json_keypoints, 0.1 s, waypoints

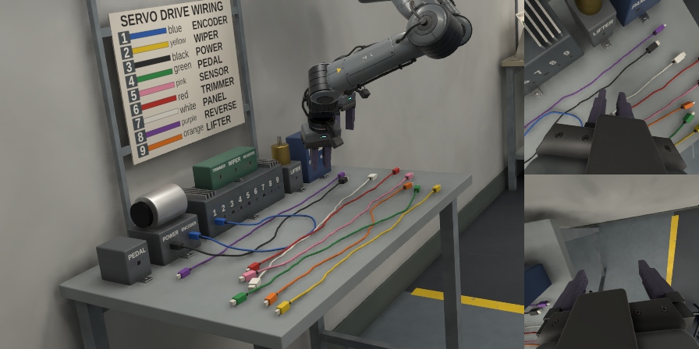R 221 -238 907, 9 -2 -100, -29 -96 -1, 94. L 197 262 930, 18 -37 -91, -90 -43 0, 22. Base. Camera -197 2014 1411, 29 -92 -27, -96 -27 -11
{"right": {"points": [210.2, -235.9, 1026.7, 238.1, -183.7, 907.8, 204.6, -292.6, 906.7]}, "left": {"points": [175.0, 307.0, 1038.8, 178.4, 253.0, 929.7, 215.9, 271.0, 929.9]}, "base": [0.0, 0.0, 0.000]}

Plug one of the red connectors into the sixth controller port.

{"right": {"points": [210.5, -236.5, 1026.8, 237.4, -183.7, 907.9, 205.6, -293.2, 906.8]}, "left": {"points": [143.0, 246.2, 1038.5, 134.3, 192.2, 929.7, 174.8, 201.7, 929.7]}, "base": [0.2, 0.0, -0.001]}
